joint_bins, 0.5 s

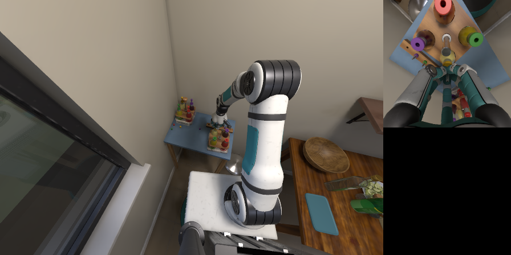R joints -8 36 111 0 33 -65, 551 68 175, 0 0 -100, 31 95 0, 2, tips 0 -8 146, 10 -3 146, 6 8 146, -5 7 146, -7 -3 147. Torso joints 862. Base. Camera 13 195 945, 55 6 -83, 10 -99 0

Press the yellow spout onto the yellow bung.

128 133 127 128 124 128 4 128 131 125 123 130 124 126 124 124 130 124 124 133 129 124 128 128 128 128
